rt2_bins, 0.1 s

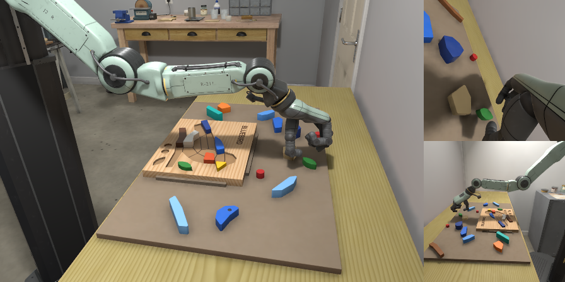R 646 501 52, 29 -9 -95, 38 92 3, 27, tips 22 24 129, 22 88 130, 8 52 90, -13 48 80. Base. Camera 1062 -184 509, -68 57 -47, 66 75 -4

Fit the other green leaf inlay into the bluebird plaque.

0 129 129 126 128 128 127 197 128 128 128 128 128 128 128 128 128 128 128 128 128 128 128
